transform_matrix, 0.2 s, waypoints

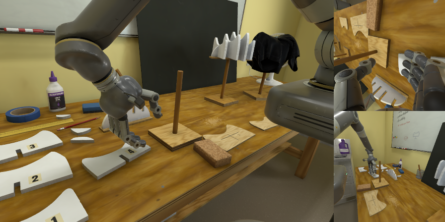R 398 352 95, 1 -61 -79, -4 79 -61, 73, tips 0 -50 176, 30 47 178, 0 47 178, -30 48 178. Camera -52 648 359, 71 -59 -37, -62 -78 6
matrix: -0.999 -0.036 0.014 0.398 -0.037 0.789 -0.613 0.352 0.011 -0.613 -0.790 0.095; gripper: 0.073; thumb: 0.000 -0.050 0.176; index: 0.030 0.047 0.178; middle: 0.000 0.047 0.178; ring: -0.030 0.048 0.178

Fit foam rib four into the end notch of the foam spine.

matrix: -0.979 0.202 -0.016 0.399 0.182 0.844 -0.504 0.365 -0.089 -0.497 -0.863 0.090; gripper: 0.075; index: 0.030 0.048 0.178; middle: 0.000 0.048 0.178; ring: -0.030 0.049 0.178
